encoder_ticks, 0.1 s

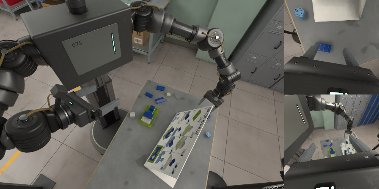R joints 60 46 -31 140 -55 25 -99, 338 -80 1329, -19 93 -31, 94 26 22, 110. L joints 72 51 -118 53 -43 36 -167, 502 507 871, 0 -39 -92, -100 -1 1, 78. Torso joints 892. Base. Camera 620 -146 1715, -45 36 -82, 60 80 3
2727,2569,1698,3636,1423,2331,919,110,2862,2629,706,2654,1556,2461,150,78,892,0,0,2048

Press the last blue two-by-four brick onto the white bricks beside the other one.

2726,2570,1699,3638,1424,2330,920,110,2829,2548,653,2508,1609,2543,162,78,893,0,0,2048
